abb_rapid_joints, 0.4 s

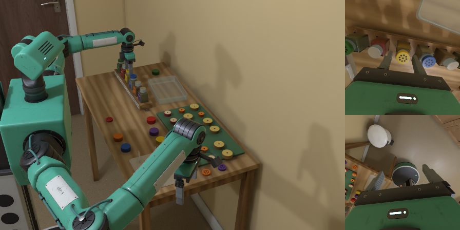R joints 115 69 -95 108 -75 105 -106, 502 -401 285, 0 0 -100, -56 -83 0, 110. L joints 61 89 -61 75 89 -89 -2, 452 761 106, 0 0 -100, 21 -98 -1, 55. Torso joints 566. Base. Camera 263 -1279 1154, 18 81 -55, 98 -21 1
T_ROB_R: MoveAbsJ [115.5,69.4,-94.9,108.0,-75.2,105.0,-105.9], vmax, fine, tool0;
T_ROB_R: g_MoveTo 110.0;
T_ROB_L: MoveAbsJ [60.6,89.0,-61.4,75.0,89.4,-89.1,-1.8], vmax, fine, tool0;
T_ROB_L: g_MoveTo 55.4;
Set_torso [565.9];
Set_base [0.0,0.0,0.0];

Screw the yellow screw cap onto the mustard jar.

T_ROB_L: MoveAbsJ [62.4,89.3,-59.1,77.6,88.7,-93.3,-1.7], vmax, fine, tool0;
T_ROB_L: g_MoveTo 63.5;
